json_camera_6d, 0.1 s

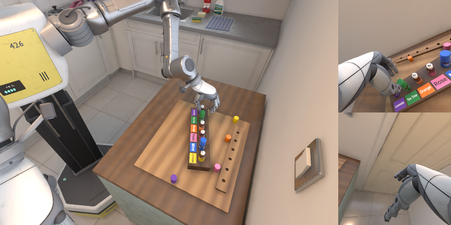R -189 196 326, 0 68 73, 64 56 -52, 104, tips 9 -10 133, 25 112 135, 7 113 135, -11 113 131. L 165 -17 802, 3 69 73, -99 -7 10, 35, tips 14 -25 134, 26 -77 135, 6 -75 135, -11 -45 65. Base. Camera 699, 0 -68 -73
{"right": {"position": [-0.189, 0.196, 0.326], "rotation": [0.766, -0.467, 0.442, 0.643, 0.561, -0.522], "gripper": 0.104, "thumb": [0.009, -0.010, 0.133], "index": [0.025, 0.112, 0.135], "middle": [0.007, 0.113, 0.135], "ring": [-0.011, 0.113, 0.131]}, "left": {"position": [0.165, -0.017, 0.802], "rotation": [-0.119, 0.723, -0.680, -0.992, -0.065, 0.104], "gripper": 0.035, "thumb": [0.014, -0.025, 0.134], "index": [0.026, -0.077, 0.135], "middle": [0.006, -0.075, 0.135], "ring": [-0.011, -0.045, 0.065]}, "base": [0.000, 0.000, 0.000]}

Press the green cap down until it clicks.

{"right": {"position": [-0.189, 0.197, 0.326], "rotation": [0.766, -0.467, 0.442, 0.643, 0.562, -0.520], "gripper": 0.104, "thumb": [0.009, -0.010, 0.133], "index": [0.025, 0.112, 0.135], "middle": [0.007, 0.113, 0.135], "ring": [-0.011, 0.113, 0.131]}, "left": {"position": [0.179, -0.015, 0.798], "rotation": [-0.119, 0.724, -0.680, -0.992, -0.060, 0.109], "gripper": 0.038, "thumb": [0.014, -0.024, 0.134], "index": [0.026, -0.077, 0.135], "middle": [0.006, -0.078, 0.135], "ring": [-0.011, -0.043, 0.070]}, "base": [0.000, 0.000, 0.000]}
